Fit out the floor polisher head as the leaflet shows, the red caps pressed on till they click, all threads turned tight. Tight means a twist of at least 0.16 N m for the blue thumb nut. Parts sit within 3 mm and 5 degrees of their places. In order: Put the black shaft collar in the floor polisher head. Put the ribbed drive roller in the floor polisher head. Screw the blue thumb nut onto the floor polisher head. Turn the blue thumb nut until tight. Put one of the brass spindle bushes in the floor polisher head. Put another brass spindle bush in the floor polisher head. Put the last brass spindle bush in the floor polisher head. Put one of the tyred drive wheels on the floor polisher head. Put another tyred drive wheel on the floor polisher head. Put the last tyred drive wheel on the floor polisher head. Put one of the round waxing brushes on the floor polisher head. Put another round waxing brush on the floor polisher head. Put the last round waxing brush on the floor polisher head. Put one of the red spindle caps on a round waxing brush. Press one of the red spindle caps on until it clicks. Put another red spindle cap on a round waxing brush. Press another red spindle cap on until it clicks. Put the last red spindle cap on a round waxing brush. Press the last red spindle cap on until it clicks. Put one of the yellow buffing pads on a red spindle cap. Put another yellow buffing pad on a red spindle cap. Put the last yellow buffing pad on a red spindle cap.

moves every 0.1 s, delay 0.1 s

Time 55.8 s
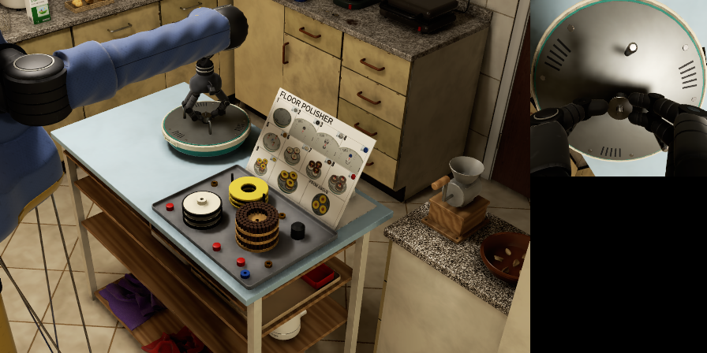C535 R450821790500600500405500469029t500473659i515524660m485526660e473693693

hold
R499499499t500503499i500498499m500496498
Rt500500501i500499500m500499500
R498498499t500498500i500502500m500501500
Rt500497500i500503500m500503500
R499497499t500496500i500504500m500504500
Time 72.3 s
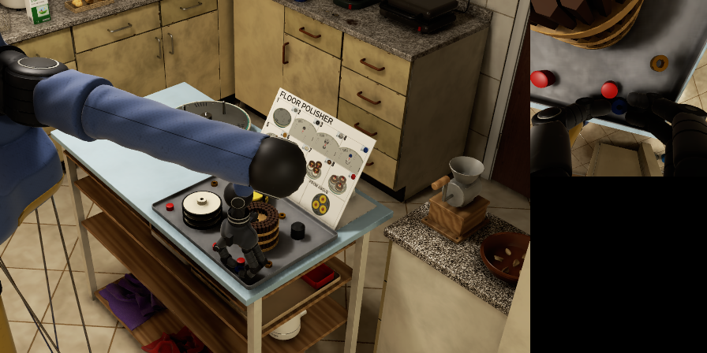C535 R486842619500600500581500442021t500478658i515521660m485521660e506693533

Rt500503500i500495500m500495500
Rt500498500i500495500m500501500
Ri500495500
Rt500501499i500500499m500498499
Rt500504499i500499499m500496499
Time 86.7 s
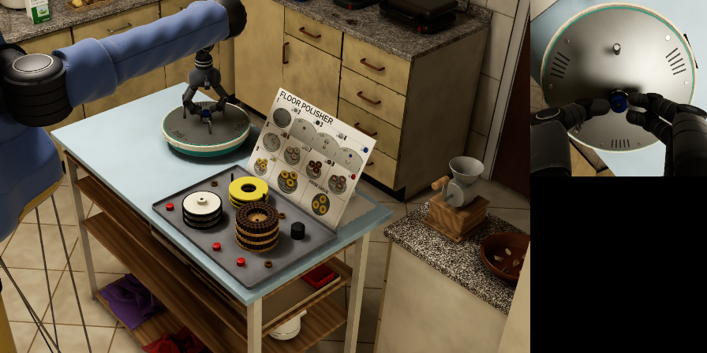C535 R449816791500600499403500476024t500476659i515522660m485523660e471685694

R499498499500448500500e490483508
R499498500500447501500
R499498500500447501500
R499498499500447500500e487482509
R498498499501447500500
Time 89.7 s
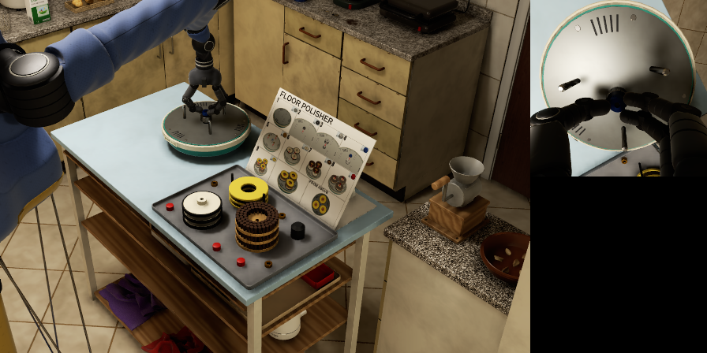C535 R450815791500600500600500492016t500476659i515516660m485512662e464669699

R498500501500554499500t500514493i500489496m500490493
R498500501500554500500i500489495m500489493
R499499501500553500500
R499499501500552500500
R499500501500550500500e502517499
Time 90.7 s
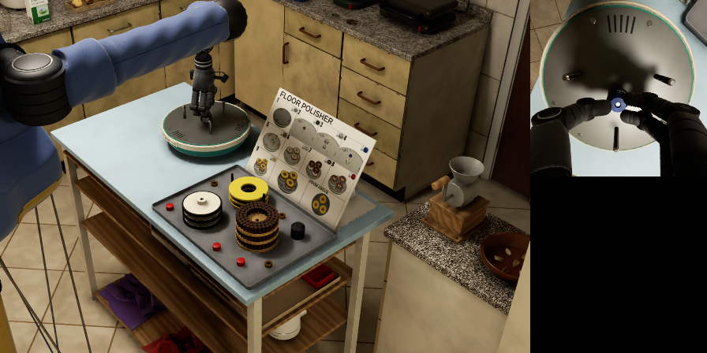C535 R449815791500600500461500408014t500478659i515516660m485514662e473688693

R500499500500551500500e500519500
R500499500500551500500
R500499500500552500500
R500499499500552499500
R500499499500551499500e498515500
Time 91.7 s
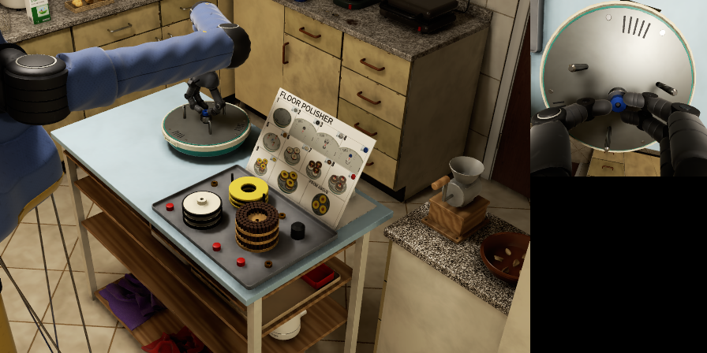C535 R449816791500600500425500567014t500478659i515516660m485514661e474706689

R499499499500549500500
R498499499500549499500
R498498499500548499500
R498498499500547500500e496509502
R498498499500546500500
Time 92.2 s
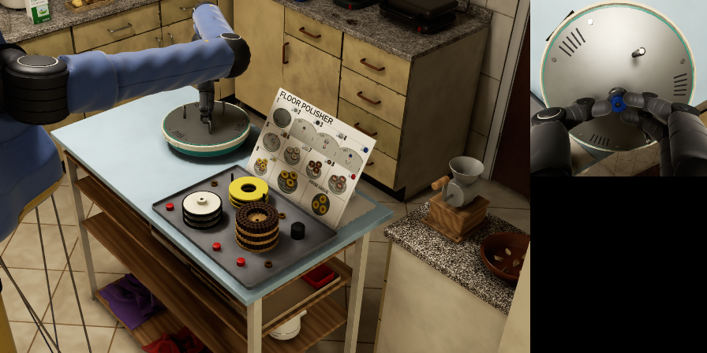C535 R450816791500600500508500600014t500478659i515516660m485514662e474712688

R498498499500546500500e497503502
R497498500500541500500e497497504
R497498500500527500500e497492506
R497498500500514500500e497491506
hold
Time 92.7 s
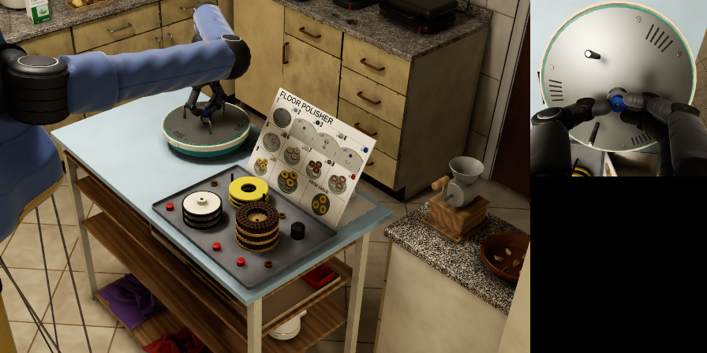C535 R450816791500600500574500567014t500478659i515516660m485514661e474712688

R498498500500501500500
hold
hold
Rt500507496i500493496m500492495e497497504
R497498500500499500500t500501499i500499499m500499499
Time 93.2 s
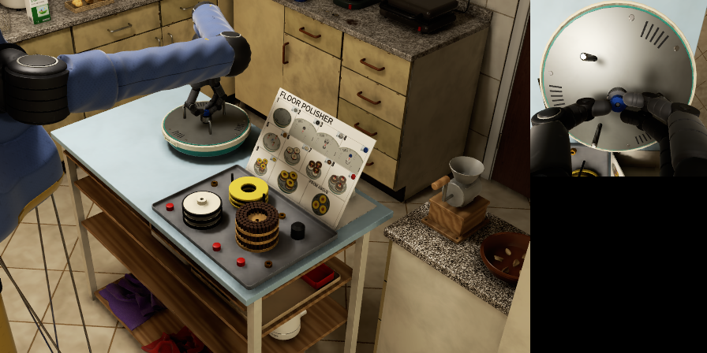C535 R450816791500600500577500563014t500478659i515516660m485514661e475710688

R497498500500498500500t500499500i500501500m500501500
R497498500500496500500t500497500i500503500m500503500
R498499500500493500500t500496500i500504500m500504500
R498499500500488500500t500495500i500506500m500508499e497495504
R499498499500474500500t500499500
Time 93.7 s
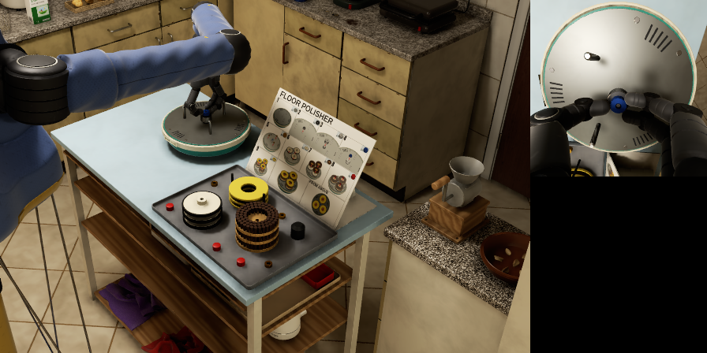C535 R449816791500600500572500569021t500475659i515519660m485517661e475709688

R499497499500460500500t500502500m500504499
R499499499500453500500i500501500
R498498500500451500500e496488506
R499498499500451500500
R499498499500451500500
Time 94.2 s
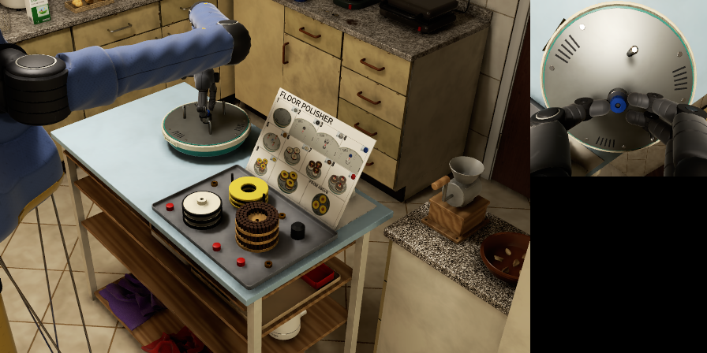C535 R449816791500600500501500600024t500476659i515522660m485522660e474702690

R499498499500450500500e496485505
R499499499500449500500
R499498500500449500500
R498499499500450500500
R499498499500450500500e494484505
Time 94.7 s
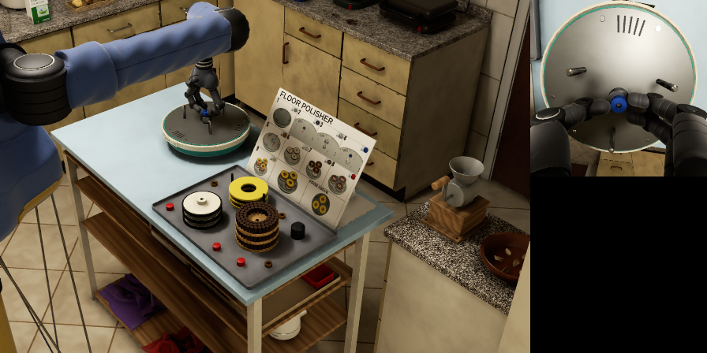C535 R450816791500600500419500559024t500476659i515522660m485522660e473694692

R499498499500449500500
R499498500500449500500
R498499499500450500500e492484508
R499498499500449500500
R499497499500448500500
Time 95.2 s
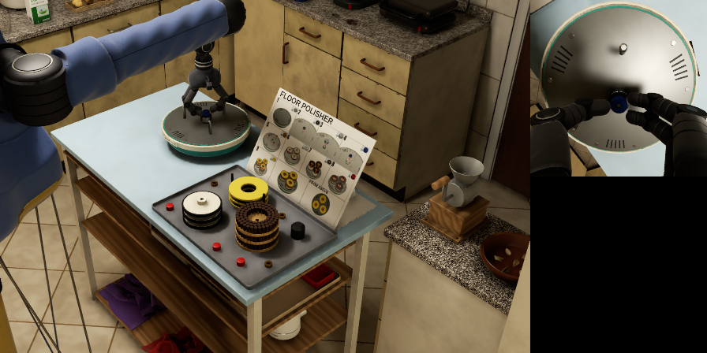C535 R450816791500600500406500467024t500476659i515522660m485522660e471684694

R499498499500448501500
R499499499500447501500e488482509
R499498500500447500500
R498497499501447500500
R498498499500447500500
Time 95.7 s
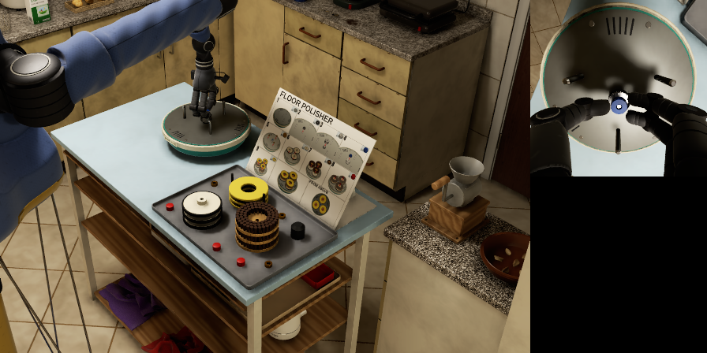C535 R449816791500600499477499403024t500476659i515522660m485522660e466673698

R500498499500447500500
R498499499500447500500
R499498499501447501500e482484511
R498498499500448501500
R499498499500450500500e485490508
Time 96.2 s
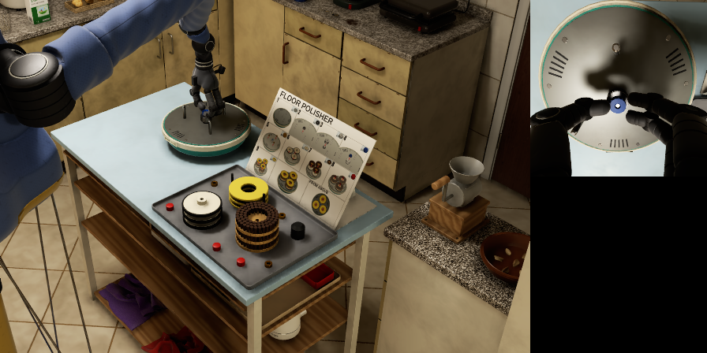C535 R450816791500600500570500429024t500476659i515522660m485522660e458662702

R499498500501453500500e493499505
R500499499500454500500e498504502
R499499499500454500500e499506502
R498499499500462500500e501508501
R498498500500476500500e504511500
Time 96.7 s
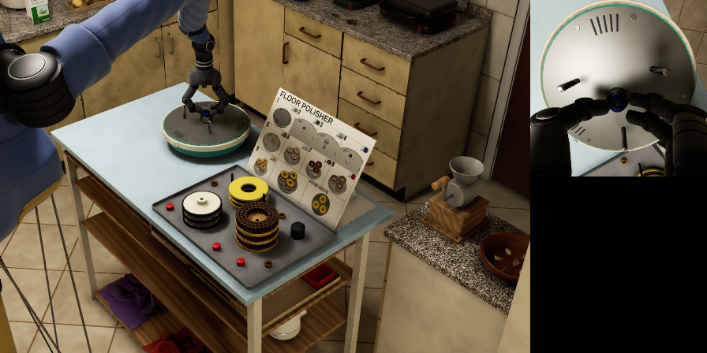C535 R450816791500600500600500509024t500476659i515522660m485522660e454658704

R498499499500488500500
hold
hold
R499498500
R499498500500500500500
hold
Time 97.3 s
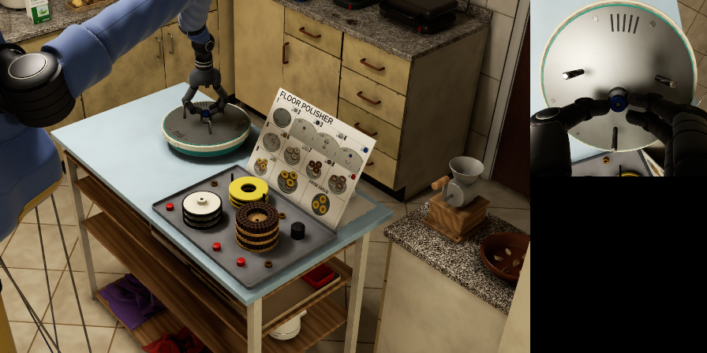C535 R449816791500600500597500525024t500476659i515522660m485522660e455659703

Rt500505500i500495500m500495500e502510501
R498500499500501500500
R499501499500502500500t500499500i500495500m500495500e505513499
R500500500500502500500t500498500i500494500m500495500e506515499
R500500500500504500500i500495500m500495500e507515498
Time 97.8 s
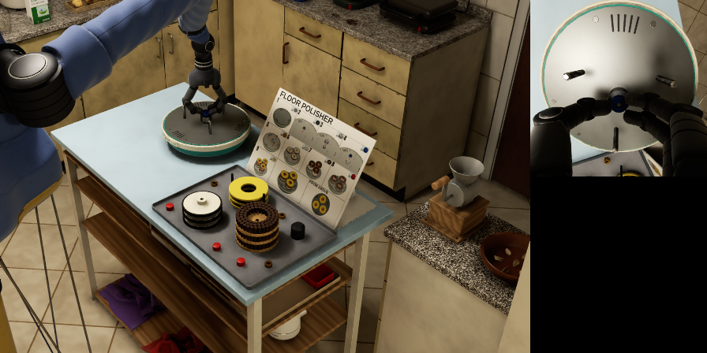C535 R449816791500600500597500524017t500479659i515518660m485518660e457661702

R499499500500507500500i500494500m500495500e509518497
R498499499500519499500i500499499m500495499
R497499499500537499500i500500499m500495500e511524495
R497499499500549500500t500504499i500497498m500498499
R498499500500553500500t500508497i500492497m500494497
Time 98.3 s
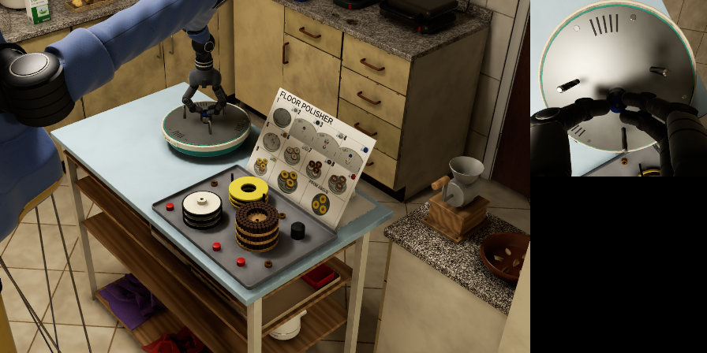C535 R450816791500600500600500492014t500476659i515514661m485513661e463668699

R498499500500554500500t500513494i500489495m500491494
R498499501500554500500t500514493i500488494m500489493
R498499501500554499500
R498499501500553499500
R499499501500551500500e503519499
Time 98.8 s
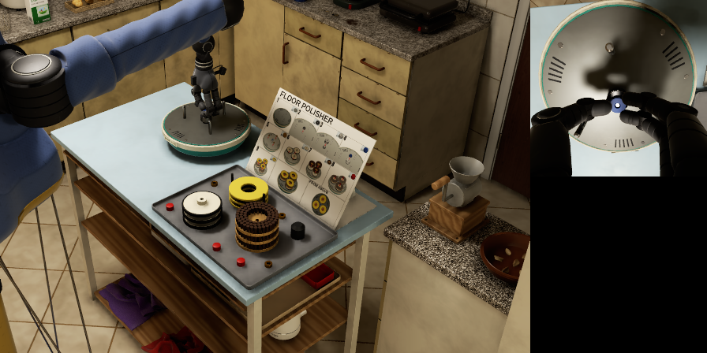C535 R449816790500600500546500411013t500478659i515514661m485513661e470681695

R499499501500547500500t500512493m500488492e500514501
R499499501500544500500
R499499501500546500500
R500499501500549500500e501519497
R500499501500551500500
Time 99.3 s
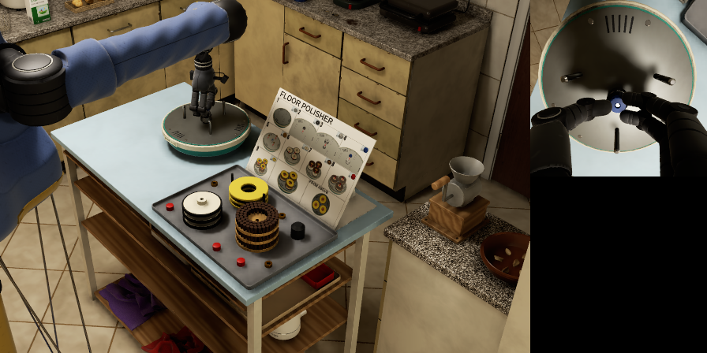C535 R449816791500600499459500409012t500479658i515514661m485513661e472689693

R500499501500551500500
R500499500501551499500
R500499500501551499500e501516497
R500499500500551500500
R500499500500551500500
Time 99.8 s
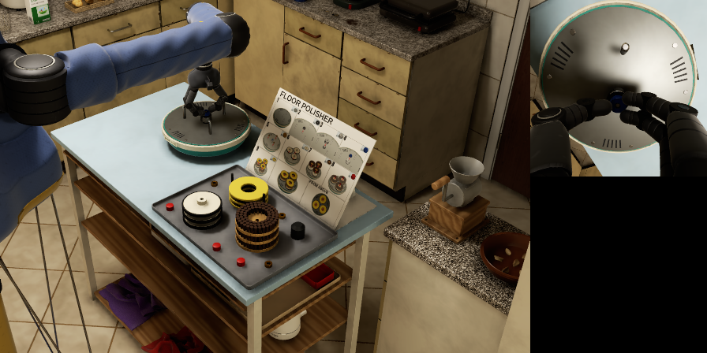C535 R449816791500600500402500481012t500479658i515514661m485513661e474698691

R500498500500551499500
R500498499500550499500
R499498499500549500500e498514499
R499498499500548500500
R499498499500548499500
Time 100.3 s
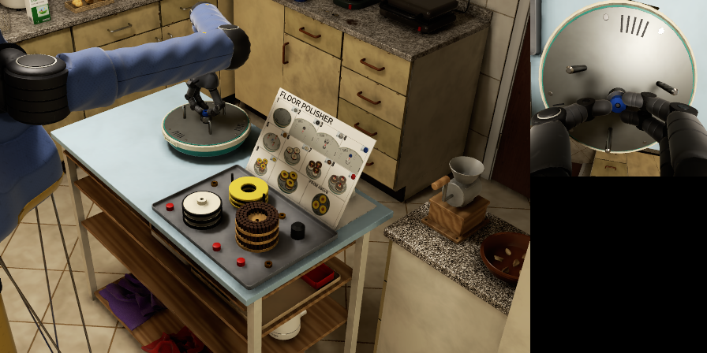C535 R449816791500600500427500569012t500479658i515514661m485513661e474706689

R499498499500548499500
R498498499500548500500e496511502
R498498499500548500500
R498498499500547500500
R498498499500546500500e496506503
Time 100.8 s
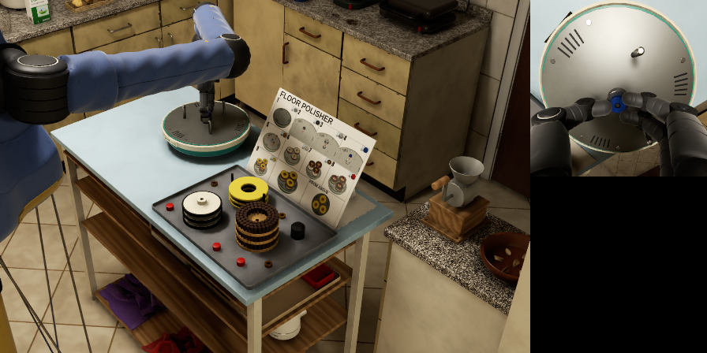C535 R450816791500600500510500600012t500479659i515514661m485513661e474712688

R498498499499546500500e496500503
R497498499499539499500e495498505
R497498500500526499500t500512494m500487491e497492505
R497498500500513500500
R497498500500505500500t500511495i500488494m500488492e497495504
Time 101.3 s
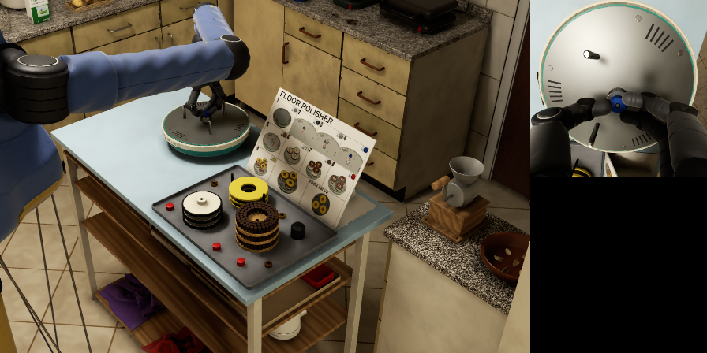C535 R450816791500600500574500567012t500479659i515514661m485513661e474712688

Rt500509496i500490495m500489493
Rt500510495i500489494m500488492
Rt500511494i500488494m500487491
Rt500506497i500493497m500493495
R497498500500498500500t500501500i500499500m500499500e497496504
Rt500499500i500501500m500501500e497494505
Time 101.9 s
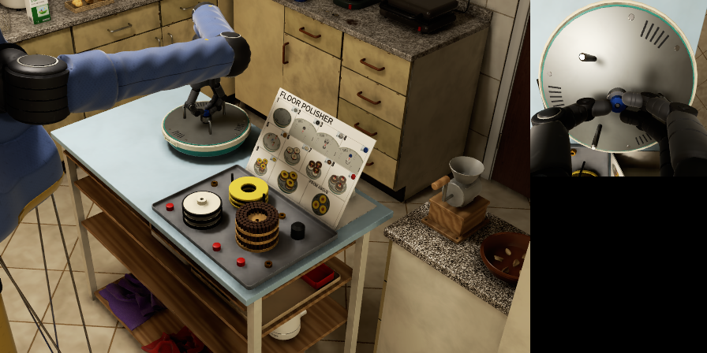C535 R450816791500600500578500563013t500479659i515514661m485513661e474710688

R497498500500498500500t500497500i500503500m500503500
R498498500500496500500t500496500i500504500m500504500
R498498500500492500500t500495500i500508500m500509499
R498499500500483500500t500499500i500506499
R498499499500467500500t500502500m500505499
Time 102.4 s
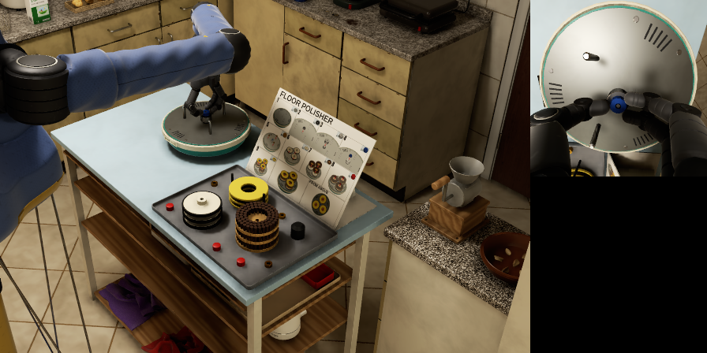C535 R449816791500600500573500569022t500474659i515519661m485518661e474708689

R499498499500456500500i500501499m500501499
R499498499500452500500e497488505
R499498499500451500500
R499498499500451500500
R499499499500450500500e496486506
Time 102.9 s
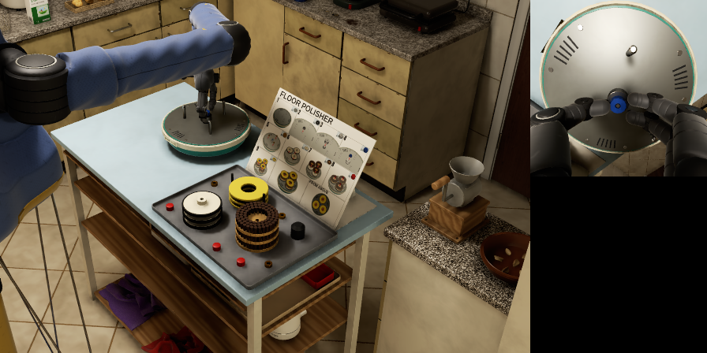C535 R449816791500600500503500600024t500476659i515522660m485522660e474702690

R499498500500449500500
R499498500500450500500
R499498499500450500500
R499498499500449500500e495485505
R498498499500449500500
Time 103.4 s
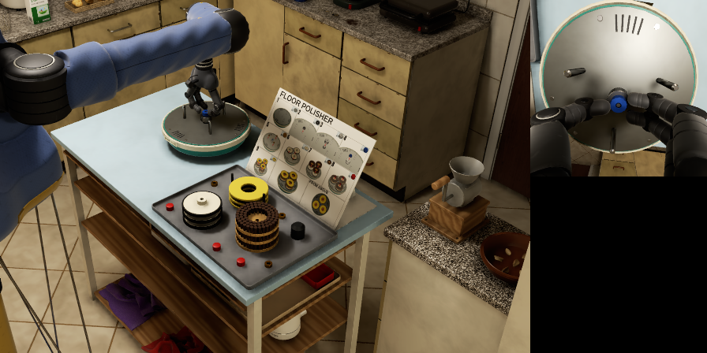C535 R450816791500600500420500560024t500476659i515522660m485522660e473694692

R498498499500450500500e493484508
R499497500500450500500
R499498499500449500500
R499499499500449501500e493484507
R499499499500448501500
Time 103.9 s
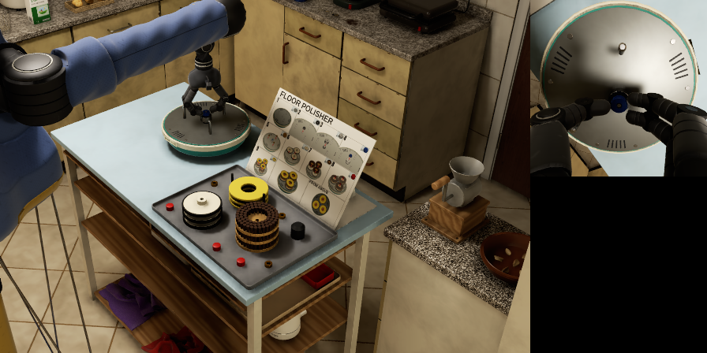C535 R450816791500600500405500469024t500476659i515522660m485522660e471684694

R499498500500447500500
R498498499500447500500
R499498499501447500500e487481509
R499498499501447500500
R499498499500447500500
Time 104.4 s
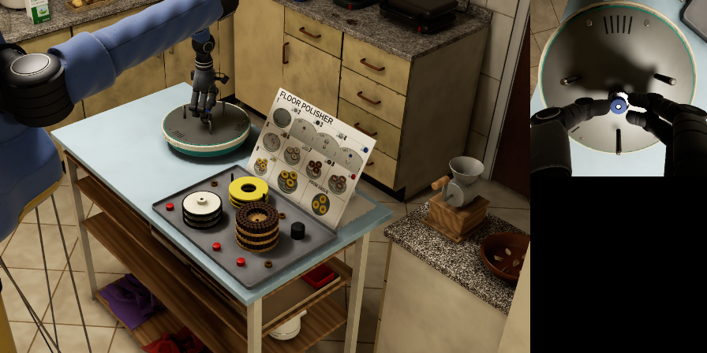C535 R450816791500600500475500403024t500476659i515522660m485522660e466672698

R499498499500447500500
R498498499500447500500
R499498499500447500500
R499498499500449501500
R499498499500452501500
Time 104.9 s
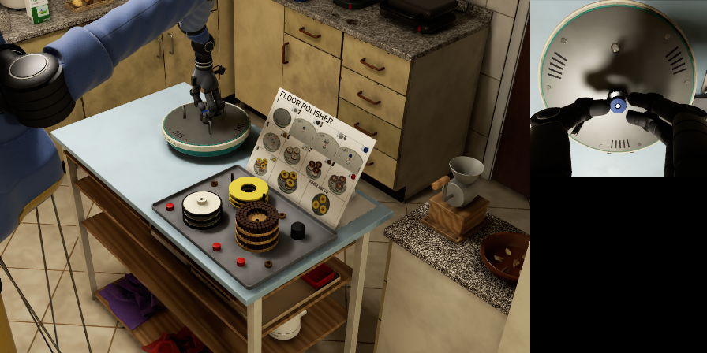C535 R449816791500600500569500428024t500476659i515522660m485522660e457661702

R499498499500453500500e493499505
R499499499500454500500e500507502
R499499499500456500500e501507501
R499499499501467500500e503508500
R498498500500481500500e505509498
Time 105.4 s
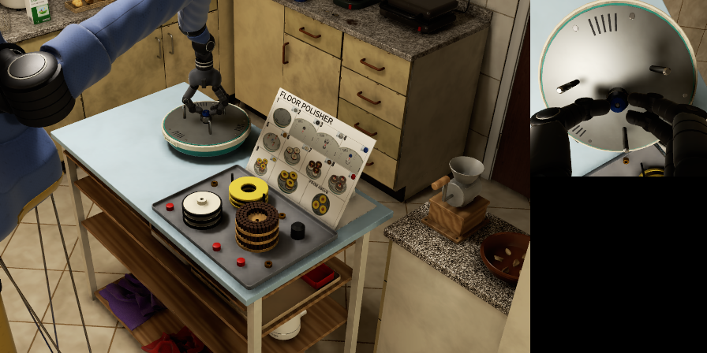C535 R450816791500600500600500508024t500476659i515522660m485522660e454658704

R498499499500492500500
hold
hold
R499499500i500497500m500497500e502511501
R499499500500501500500i500495500m500495500e504513500
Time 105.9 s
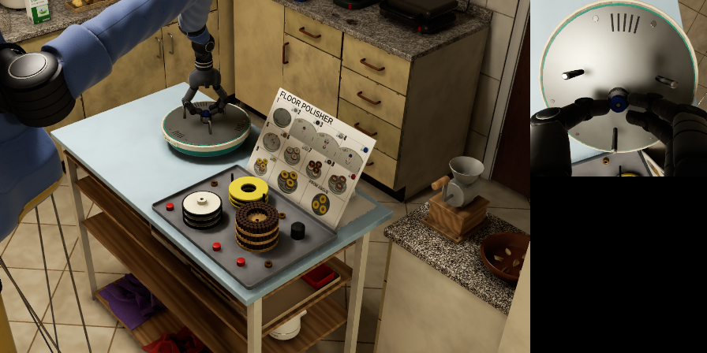C535 R449816791500600500597500525024t500476659i515522660m485522660e456659703

R499499500500502500500i500495500e504513500
R499499500500503500500i500495500m500495500e504513500
R499499500500506500500i500495500m500495500e507516498
R498499500500512500500i500495500m500495500e510520496
R499499499500528500500i500495500m500495500
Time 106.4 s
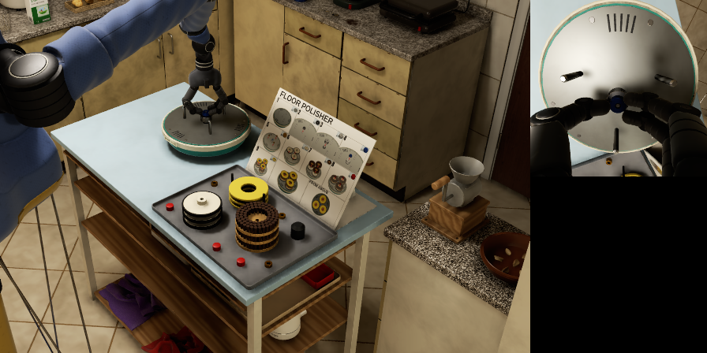C535 R449816791500600500598500520017t500476659i515515660m485516660e460664701

R498499499500544499500t500502500i500499500m500500499
R498499499500552499500t500506498i500497498m500497498
R497499500500553500500t500511495i500494496m500494496
R498499500500553500500t500513493i500491494m500489494
R498499500500553500500
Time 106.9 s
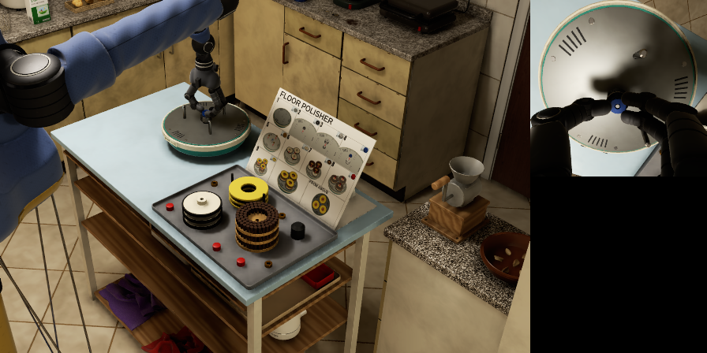C535 R450816791500600500583500445013t500478658i515513660m485515660e467675697

R498499500500553500500t500513494i500489494m500487494
R498499501500553500500
R498499501500549500500e501516500
R498499501500544500500
R498499501500544499500
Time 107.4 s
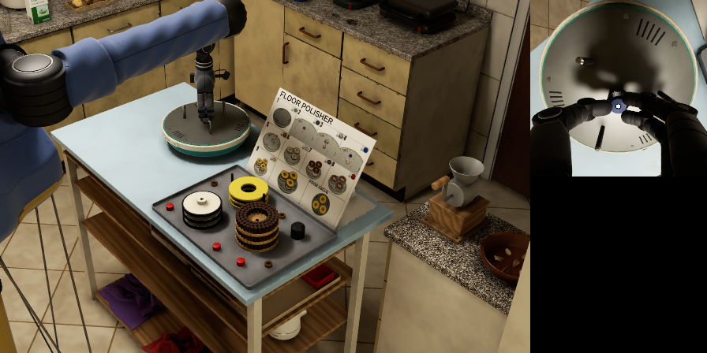C535 R450816791500600500500500400013t500479659i515514661m485515661e472685694

R499499501500548499500
R499499501500550500500
R499499501500550500500e500519498
R499499501500551500500
R499499501500551499500
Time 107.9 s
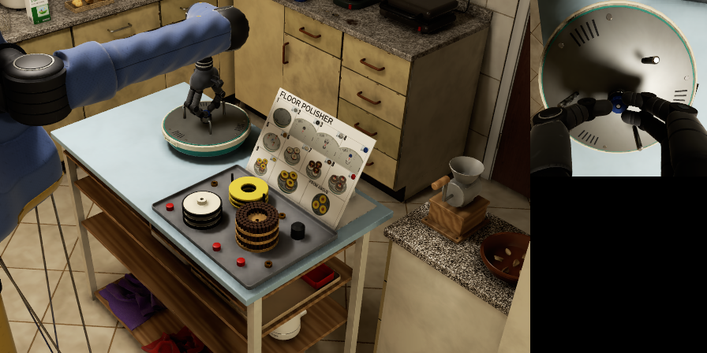C535 R449816791500600500422499438012t500480659i515514661m485515661e473694692

R499499501500550499500e498516499
R499499501500550499500
R499499501500551499500
R499499501500550500500
R499499501500549500500i500487492m500486492e497512501
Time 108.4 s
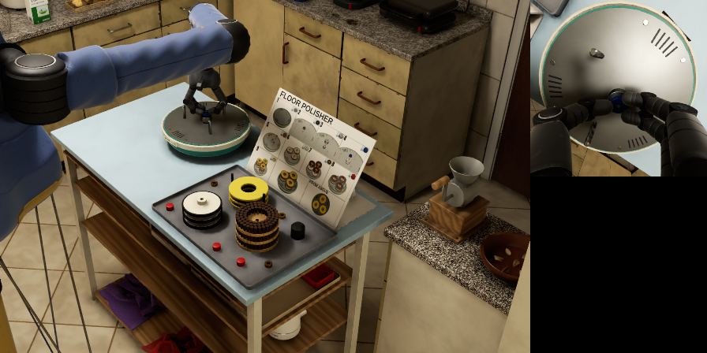C535 R449816791500600500404500529012t500480659i515514661m485515661e474703690

R499499501500548499500
R499499501500548499500
R499498501500548500500
R499498500500548500500
R499498500500548500500
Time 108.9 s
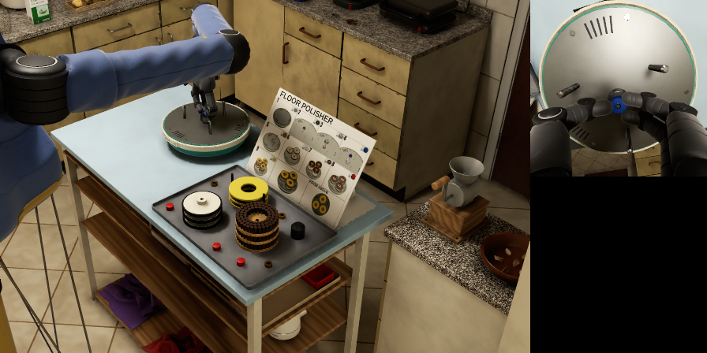C535 R449816791500600500465500594012t500479659i515514661m485515661e474710689

R499498500500547500500e496509502
R499498500500547499500
R499498500500546499500e496503503
R499498500500544500500e497499503
R499498500500533500500e498494503
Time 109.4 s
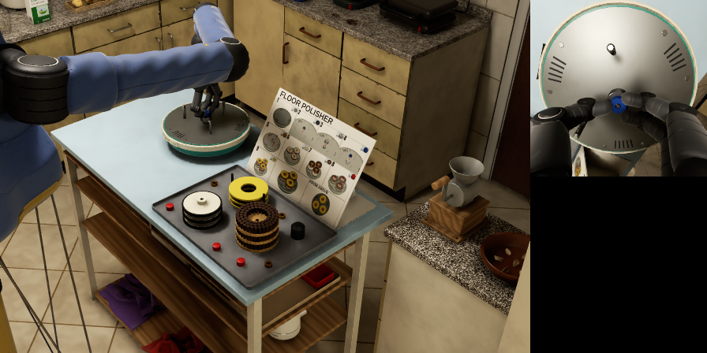C535 R450817791500600500551500586012t500479659i515513661m485514661e474714688

R498498500500519500500e498490505
R498498500500508500500
hold
hold
Rt500510495i500490494m500489494e497496504
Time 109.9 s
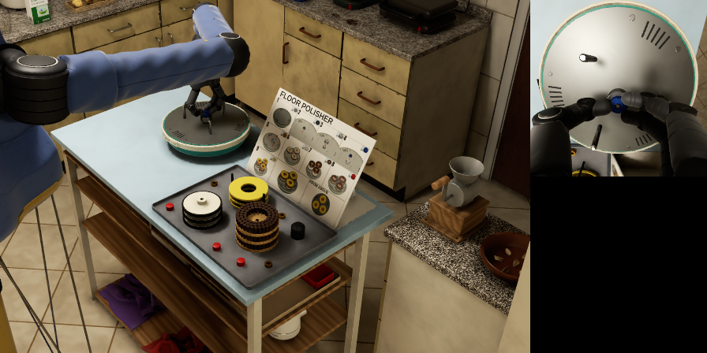C535 R450817791500600500577500564012t500479659i515513661m485514661e474711688

Rt500504498i500496498m500496498
R498498500500498500500t500499500i500501500m500501500
R498498500500497500500t500498500i500502500m500502500e497497504
R499498500500494500500t500497500i500504500m500504500
R499499500500488500500t500496500i500505500m500505500
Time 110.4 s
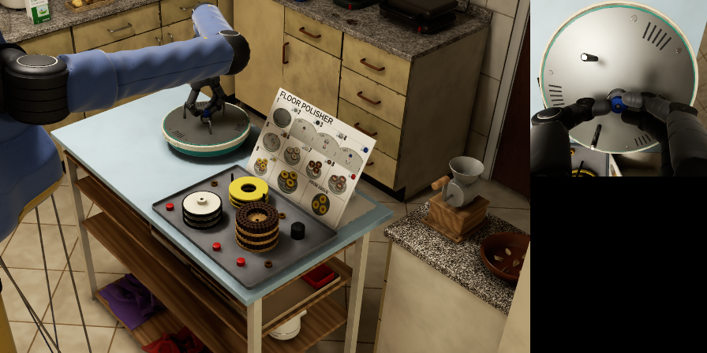C535 R449816791500600500576500566014t500478659i515514661m485515661e474709689

R499499499500474500500t500495500i500508500m500506500
R498498499500459500500t500499499i500506499m500504499
R499498499501452500500t500502500i500503499e499488504
R498498499501451500500t500503500
R499498499500451500500
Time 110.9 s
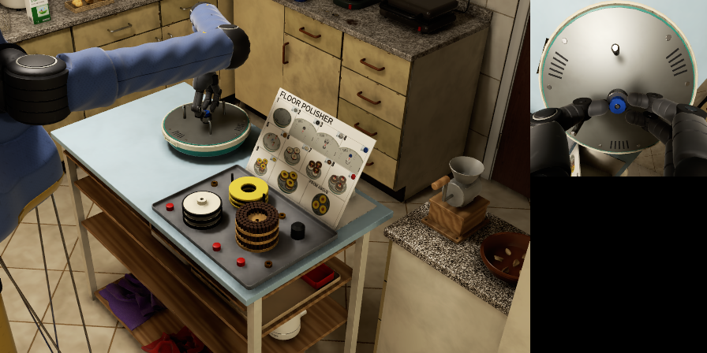C535 R449817791500600500528500596025t500474659i515522660m485522660e474704690

R498499499500451500500
R499498499500451500500e496486506
R499498499500451500500
R499498500500451500500
R499499499500451500500e494485508
